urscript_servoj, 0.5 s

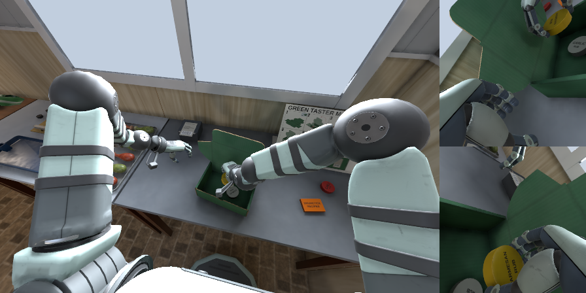R joints 126 -6 42 115 26 25 -8, 447 50 130, 4 2 -100, 86 51 5, 51, tips 12 5 104, 18 69 105, 3 69 105, -10 64 102. L joints 127 13 -31 104 -61 -3 -62, 493 258 151, 9 -12 -99, -63 76 -14, 45, tips 13 -11 104, 18 -67 105, 3 -68 105, -11 -68 102. Torso joints 765. Base. Camera 131 18 695, 64 13 -76, 21 -98 0
servoj([2.1913, -0.1110, 0.7346, 2.0053, 0.4577, 0.4358, -0.1384]) # right
rq_move(92) # right
set_thumb([0.012, 0.005, 0.104]) # right
set_index([0.018, 0.069, 0.105]) # right
set_middle([0.003, 0.069, 0.105]) # right
set_ring([-0.010, 0.064, 0.102]) # right
servoj([2.2079, 0.2267, -0.5328, 1.8199, -1.0664, -0.0597, -1.0769]) # left
rq_move(114) # left
set_thumb([0.013, -0.011, 0.104]) # left
set_index([0.018, -0.067, 0.105]) # left
set_middle([0.003, -0.068, 0.105]) # left
set_ring([-0.011, -0.068, 0.102]) # left
set_torso([0.765])
set_base([0.000, 0.000, 0.0000])

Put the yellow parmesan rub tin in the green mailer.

servoj([2.1536, -0.1931, 0.7653, 1.8587, 0.4449, 0.3554, -0.1761]) # right
rq_move(138) # right
set_thumb([0.013, 0.024, 0.103]) # right
set_index([0.017, 0.058, 0.104]) # right
set_middle([0.003, 0.063, 0.104]) # right
set_ring([-0.010, 0.062, 0.102]) # right
servoj([2.2083, 0.2258, -0.5325, 1.8213, -1.0662, -0.0590, -1.0771]) # left
set_thumb([0.013, -0.010, 0.104]) # left
set_base([0.000, 0.000, -0.0002])
